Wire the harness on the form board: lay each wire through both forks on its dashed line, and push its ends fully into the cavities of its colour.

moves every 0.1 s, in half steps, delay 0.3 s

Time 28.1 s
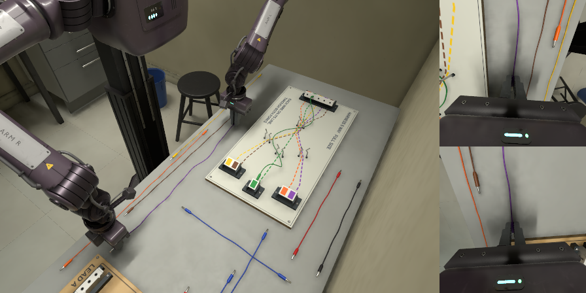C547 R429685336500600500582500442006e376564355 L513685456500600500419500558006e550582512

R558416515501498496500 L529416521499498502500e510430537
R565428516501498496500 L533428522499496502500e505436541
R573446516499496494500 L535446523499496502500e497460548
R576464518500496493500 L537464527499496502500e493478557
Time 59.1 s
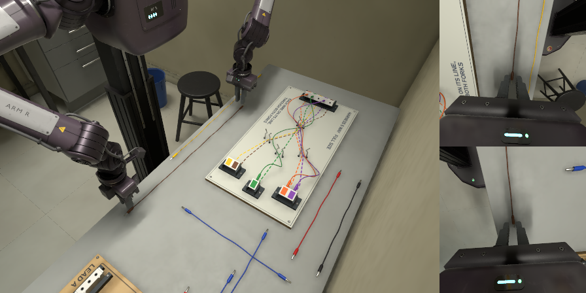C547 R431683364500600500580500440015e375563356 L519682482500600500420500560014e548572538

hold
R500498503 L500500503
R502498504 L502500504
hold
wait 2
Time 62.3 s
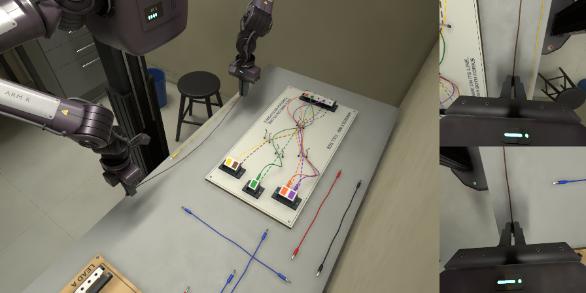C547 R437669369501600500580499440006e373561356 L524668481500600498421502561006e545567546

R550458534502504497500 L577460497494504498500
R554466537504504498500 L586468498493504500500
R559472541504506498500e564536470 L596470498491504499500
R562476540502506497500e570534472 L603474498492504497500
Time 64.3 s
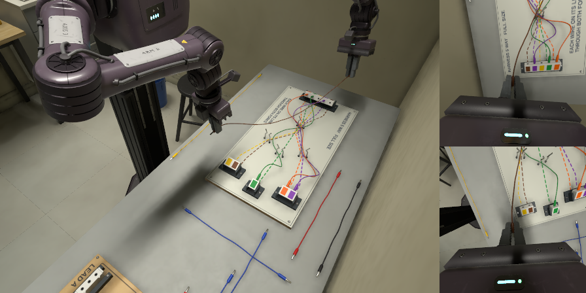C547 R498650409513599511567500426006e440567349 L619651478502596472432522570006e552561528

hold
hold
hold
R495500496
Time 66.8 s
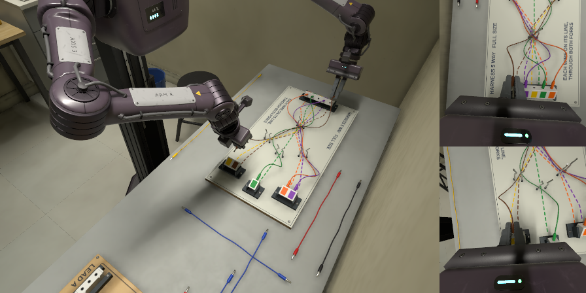C547 R517670411527589537580501441006e438580350 L605670471475589461419503559006e552575513

R492532494 L498530506500500500500
R493526492 L498524506
R494516495 L498512503
L494502501
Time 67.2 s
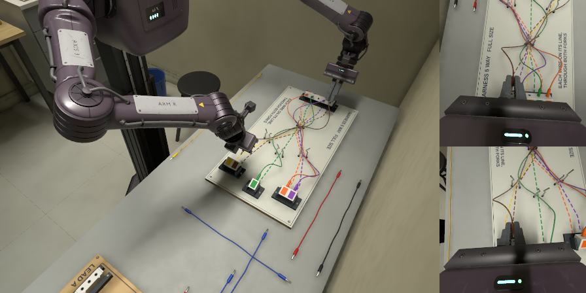C547 R519674410529587541582500443006e438583351 L603675471471587459418500557006e551580508

hold
hold
R497498500
hold
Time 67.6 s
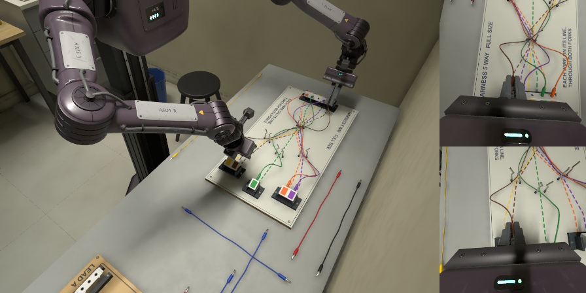C547 R519677409529587541582500443006e438584351 L604677471471587459418500557006e550582506

L493496502
R499498502
hold
R497498500
hold
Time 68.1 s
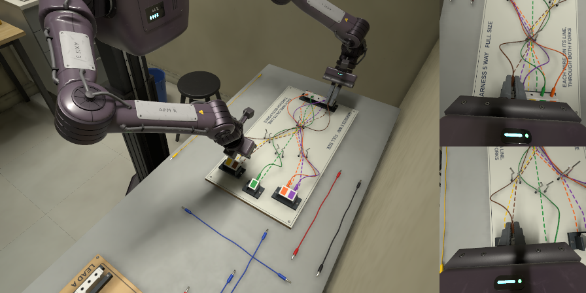C547 R519677410529587541582500443006e438584352 L604677472471587459418500557006e550582507

hold
R495500496 L495498504
R492502494 L495498506
R489504492 L497500508
R488504489 L500502510
R490504490 L500504510
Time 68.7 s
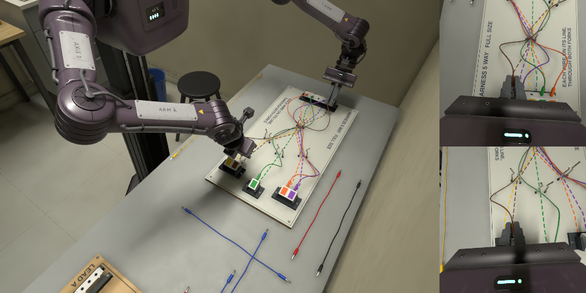C547 R519677409529587541582500443006e437584351 L604678472471587459418500557006e550582507

R491504491 L500502507
L498500506
R495502496
L495498504
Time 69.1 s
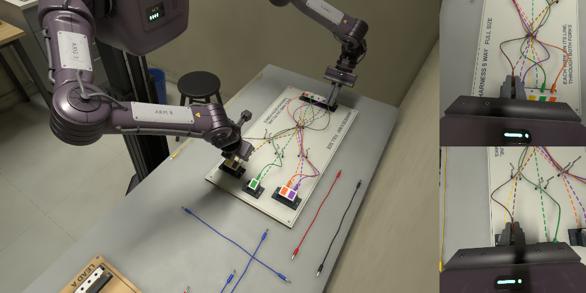C547 R517678407529586541582499443006e436584351 L605679474471586459418500557006e550584505

hold
R495502496
R492504494 L497500508
R490506490 L500504510
R488508489 L504506515
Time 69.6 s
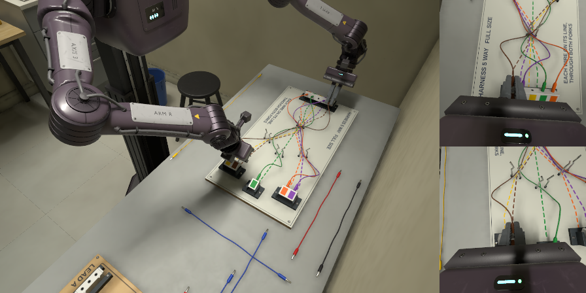C547 R517679407529586541582499443006e435584351 L605679474471586459418500558006e549584505

R485510484 L504508518
R484512481 L506510519e495514504
R486512482 L506510519e498508506
R486510485496502505500
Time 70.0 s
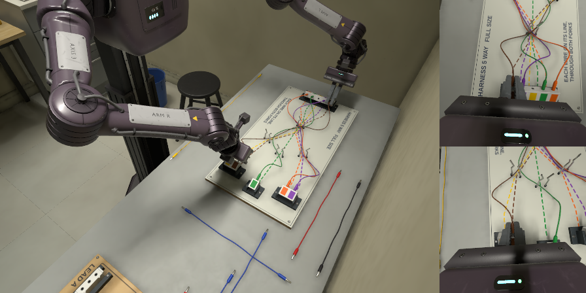C547 R516680406530586542582499443006e434584350 L606680475470586458418500558006e548587504

hold
R488508489 L501506513
R492504494e512492501 L499502509
R494502498 L495500504
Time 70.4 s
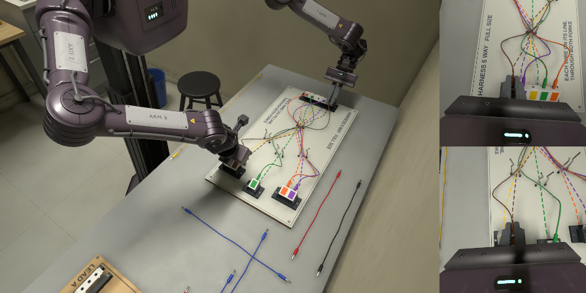C547 R516680405531585543582499443006e434584350 L606680475470585458418500558006e548587505

R499498502 L493496500
hold
hold
L493494500
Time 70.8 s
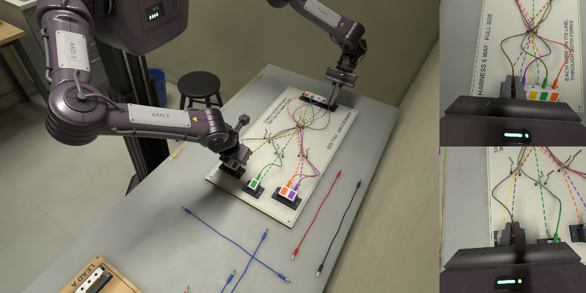C547 R516680405529587541582500443006e435583350 L606680475471587459418500557006e549584506

hold
R498496503501500498510 L493494500498500499510
R498496503501500498509 L493494500498500499509
hold
hold
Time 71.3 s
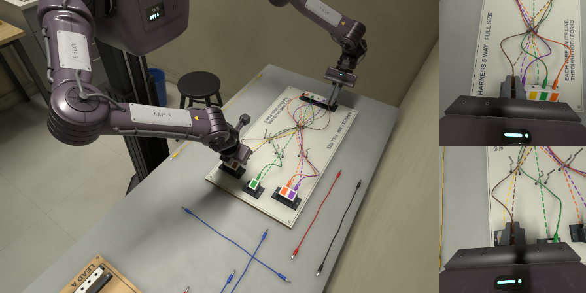C547 R516680405529587541582500443006e435583350 L606680475471587459418500557006e550584507

hold
hold
R497488498 L493486502
R495466494 L496464505
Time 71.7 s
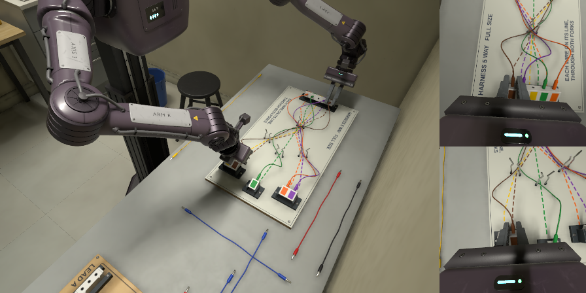C547 R516679406529586541582500443015e435583350 L606680475471586459418500557015e550583507

R490450493499500502500 L495448511
R481446496 L487444521503498500500
R469452502495500504500 L470452535507498498500
R455462511490500507500 L445460551509500494500e491466615
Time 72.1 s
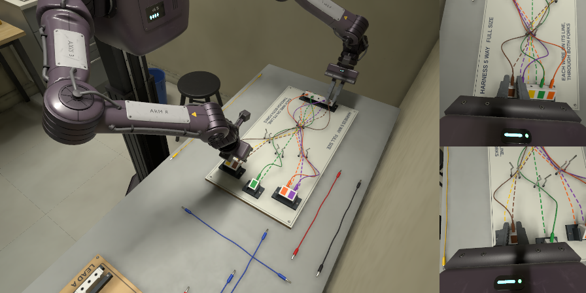C547 R515672405528587541582500443015e433580349 L606672477472587459418500557015e551578511

R444470519487500508500 L431468564511502491500e473482632
R437482521486500509500 L425476572514502491500
R434492519486500509500 L422488572514502491500
R432500515487500511500e501490498 L422498572514500491500
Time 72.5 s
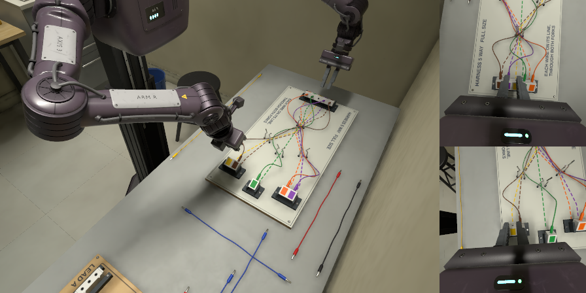C547 R505664408524591534582500442015e429575347 L595664489477591466418501557015e549569537

R432504515486500512500 L421504571514500491500
R433508518485500511500 L421506574514500491500
R431510519486498509500 L423508575514500491500
R434510519486500509500 L426510575514502491500
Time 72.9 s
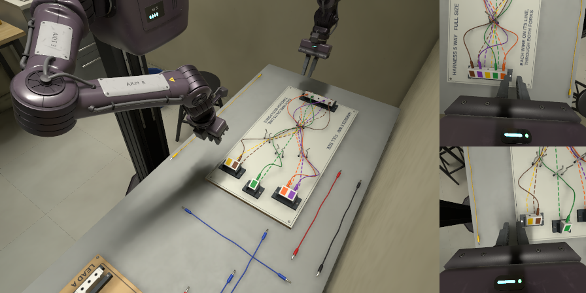C547 R492664411518595525582500442015e428573346 L580664503483595475418501557015e536566559

R435512517487500511500 L429510570513502492500
R442514515487500511500 L434514563513500492500
R446520513489500509500 L438520558513500492500
R445534514489500509500e529520511 L439532560512500494500
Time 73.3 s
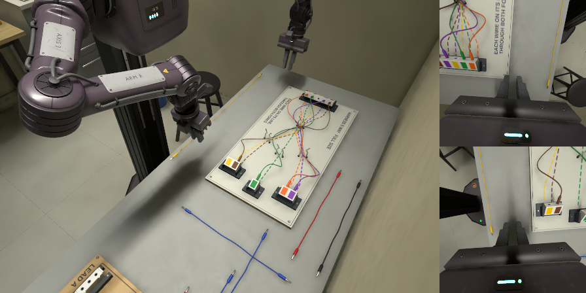C547 R478666415510598514582500443015e430575347 L565666519490598485418501558015e522562573

R448544514489500509500 L442542559510500493500e465492521
R452550512490500507500 L445550554510500493500e474496516
R457550511491500506500 L453548545509500494500
R467540508495500504500 L464538533506500495500
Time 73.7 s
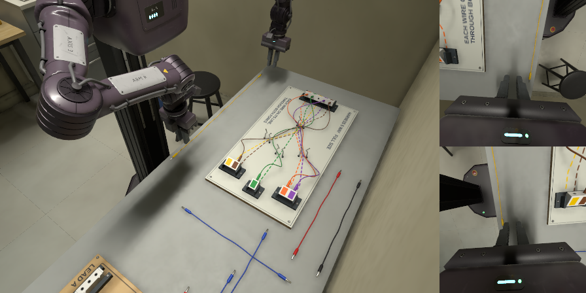C547 R466673418503600505582500442015e436580350 L552673533496600494418500557015e512559579

R479526505496500502500 L477526521505500496500
R490512500 L490510507
hold
hold
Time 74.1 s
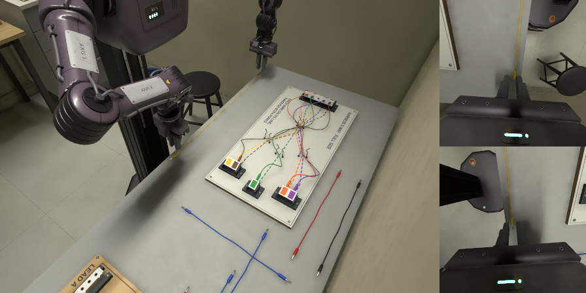C547 R460682420500600500582500442015e438587353 L544682540500600500418500557015e510559580

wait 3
L500498500
L501500498
hold
hold
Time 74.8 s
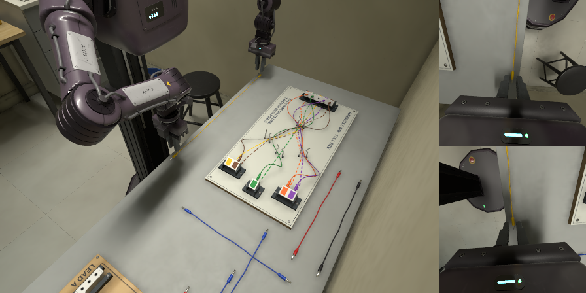C547 R459683420500600500582500442015e439587353 L544682540500600500418500557015e510559580

hold
R497518498500498500500 L498516503
R495536496 L498534506
R495540496 L496538505500502500500
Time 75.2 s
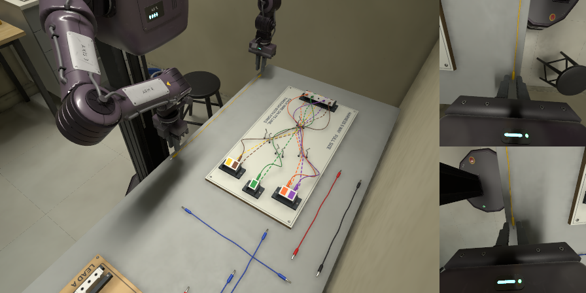C547 R459683420500600500582500442015e439587353 L544683540500600500418500557015e511559580

R497534498 L496532502
R497524500 L497524500
R497516500 L497516500
R498508499
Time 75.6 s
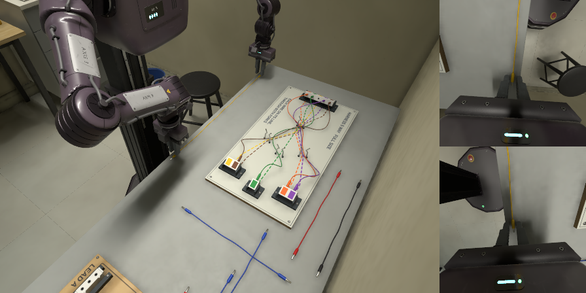C547 R459690419500600500582500443015e437590354 L544690541500600500419500558015e516561577

hold
hold
R498502499500500500485 L497502500500500500485
hold
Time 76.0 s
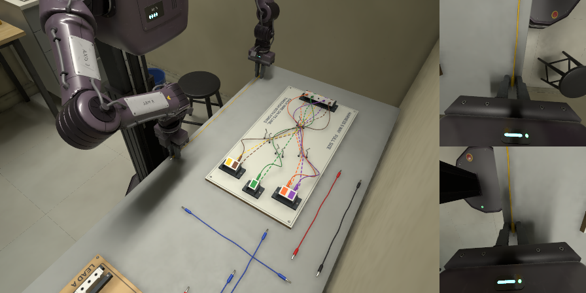C547 R459692419500600500582500443015e437591354 L544692541500600500419500558015e518562576

hold
hold
hold
hold
hold
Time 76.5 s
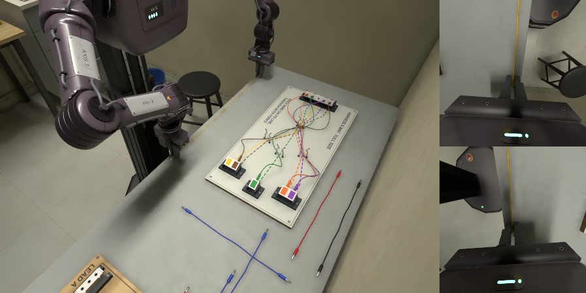C547 R459692419500600500582500443006e437591354 L544692541500600500419500558006e517562576

hold
R500480503 L494478495
R504454508e518482499 L491454491
R506434509e524472498 L495434489
R507426508e524470498 L498424486e455486521
R510420503501502498500e522460497 L515418476497502500500
R517418497e533434492 L531416468496504499500
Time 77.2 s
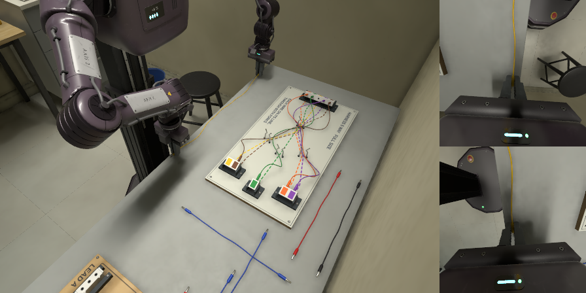C547 R460686420500600500582500443006e439588354 L544686540500600500419500558006e512559579

R520422493501504498500e536414492 L544420460496504499500
R524428491503504500500e520420493 L552428456496504499500
R524440491504504498500e505430496 L556440454494504498500
R524452491502506497500e502440494 L557450452494504498500
